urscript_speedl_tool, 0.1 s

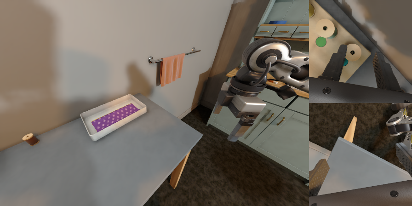R 233 259 238, 0 100 0, -9 0 -100, 108. L -653 321 156, -42 90 10, 24 0 97, 43. Base. Camera 421, 0 60 80, 100 0 0

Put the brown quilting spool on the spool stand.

speedl(in_tool([0.000, 0.000, 0.000, 0.00, 0.00, 0.00]), a=5) # right
rq_move(5) # right
speedl(in_tool([-0.044, 0.105, -0.037, -0.27, 0.00, 0.56]), a=5) # left
rq_move(156) # left
set_base([0.000, 0.000, 0.00])
